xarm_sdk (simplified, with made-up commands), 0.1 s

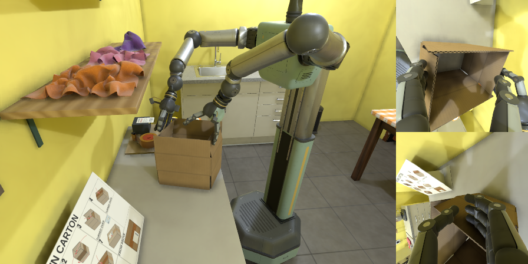R 685 -68 270, 50 41 -76, -30 -74 -60, 11, tips 0 -15 145, 23 14 147, 0 14 147, -23 14 147. L 537 76 297, 45 -23 -86, 73 -46 50, 126, tips 0 75 145, 23 -74 147, 0 -74 147, -23 -78 145. Base. Camera 870 862 786, -33 -80 -50, -92 38 -1
right.set_servo_cartesian([685.1, -68.3, 270.1, -141.8, -14.2, -33.2])
right.set_gripper_position(74)
right.move_thumb(0.0, -15.0, 144.9)
right.move_index(23.0, 13.9, 146.9)
right.move_middle(0.0, 13.7, 146.6)
right.move_ring(-23.0, 14.1, 146.5)
left.set_servo_cartesian([536.7, 76.2, 296.9, 149.7, -2.2, 58.9])
left.set_gripper_position(850)
left.move_thumb(0.0, 75.0, 145.1)
left.move_index(23.0, -74.1, 146.8)
left.move_middle(0.0, -74.3, 146.7)
left.move_ring(-23.0, -77.9, 144.6)
base.move(0.0, 0.0, 0.0)

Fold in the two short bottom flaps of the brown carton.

right.set_servo_cartesian([667.8, -52.6, 254.2, -150.8, -14.0, -33.0])
right.set_gripper_position(80)
right.move_thumb(0.0, -15.4, 145.0)
right.move_index(23.0, 13.8, 146.9)
right.move_middle(0.0, 13.4, 146.9)
right.move_ring(-23.0, 14.8, 146.8)
left.set_servo_cartesian([554.6, 65.2, 285.8, 145.9, -2.4, 59.0])
left.move_thumb(0.0, 74.8, 145.5)
left.move_index(23.0, -73.3, 146.6)
left.move_middle(0.0, -73.5, 146.7)
left.move_ring(-23.0, -73.5, 147.3)
base.move(-0.1, -0.2, 0.0)
